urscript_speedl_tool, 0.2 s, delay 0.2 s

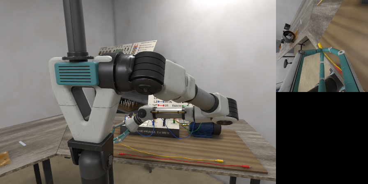R -172 478 890, -76 63 15, 62 77 -12, 0, tips 0 -3 200, 5 3 201, -6 3 201. Base. Camera 1461, -1 21 98, 100 3 0

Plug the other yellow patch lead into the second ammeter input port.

speedl(in_tool([0.000, 0.000, 0.000, 0.00, 0.00, 0.00]), a=5)
rq_move(207)
set_thumb([0.000, 0.010, -0.005])
set_index([-0.013, -0.010, -0.010])
set_middle([0.013, -0.007, -0.010])
set_base([0.000, 0.000, 0.00])
